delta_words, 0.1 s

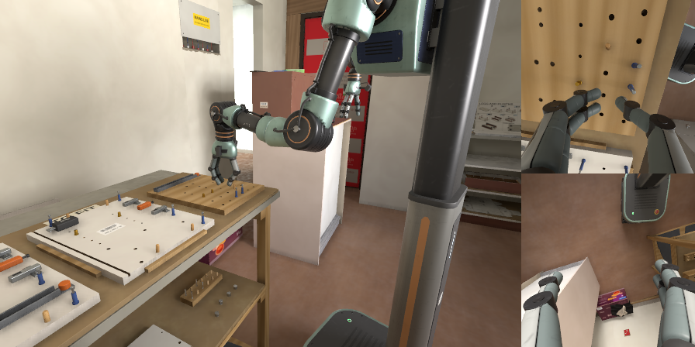R 424 113 1349, 0 100 0, -68 0 -73, 126, tips 0 -75 146, 12 74 147, -12 74 147. L -124 305 929, -4 100 9, 91 8 -42, 19, tips 0 19 146, 12 -18 147, -12 -18 147. Base. Camera 393, 0 29 96, 100 0 0

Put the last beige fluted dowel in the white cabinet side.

R right 0 L right 16 away 46 cw 3 open 1t500500500i500500500m500500500 B500500500
